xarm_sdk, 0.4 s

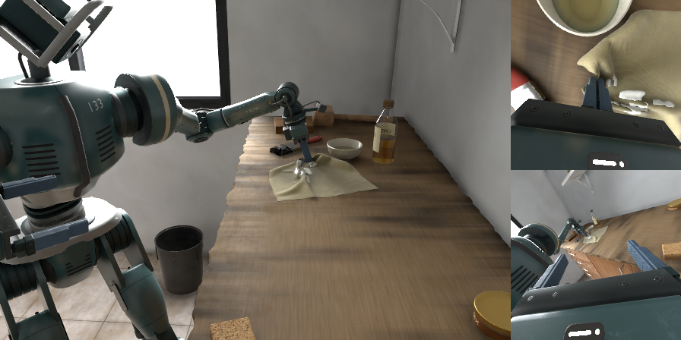R 348 -111 1119, 4 100 -7, 97 -5 -24, 110. L 181 670 917, 22 22 -95, 69 -72 -1, 2. Camera 960 -298 1417, -66 63 -40, 70 72 -2
right.set_servo_cartesian([347.8, -111.3, 1118.9, -106.0, -75.4, 13.4])
right.set_gripper_position(850)
left.set_servo_cartesian([181.2, 670.0, 916.9, -179.5, -18.3, 43.7])
left.set_gripper_position(17)

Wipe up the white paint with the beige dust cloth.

right.set_servo_cartesian([347.8, -111.1, 1118.9, -106.1, -75.4, 13.5])
left.set_servo_cartesian([181.1, 670.3, 916.0, -179.5, -18.2, 43.7])
left.set_gripper_position(19)
